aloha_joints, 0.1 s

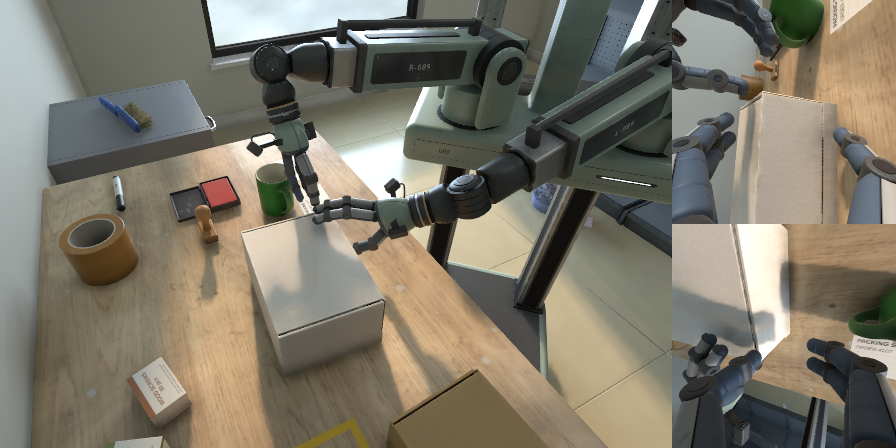R joints 51 95 27 24 -102 90, 385 -434 120, 24 35 -91, -69 -60 -41, 49, tips 0 -34 146, 12 33 146, -12 33 146. L joints -43 76 51 67 -33 -66, 432 -361 84, 21 -89 -41, -30 34 -89, 109, tips 0 64 146, 12 -62 147, -12 -62 147. Torso joints 670. Camera 977 -175 619, -71 -24 -67, -32 95 -1
[-0.757, 1.324, 0.051, 1.170, -0.578, -1.156, 0.87, 0.000, 0.064, 0.146, 0.012, -0.062, 0.147, -0.012, -0.062, 0.147, 0.897, 1.665, 0.027, 0.424, -1.781, 1.568, 0.39, 0.000, -0.034, 0.146, 0.012, 0.033, 0.146, -0.012, 0.033, 0.146, 0.670]

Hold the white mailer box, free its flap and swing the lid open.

[-0.758, 1.324, 0.058, 1.170, -0.576, -1.155, 0.87, 0.000, 0.064, 0.146, 0.012, -0.063, 0.147, -0.012, -0.063, 0.147, 0.896, 1.637, 0.026, 0.421, -1.755, 1.558, 0.39, 0.000, -0.034, 0.146, 0.012, 0.033, 0.147, -0.012, 0.033, 0.147, 0.670]
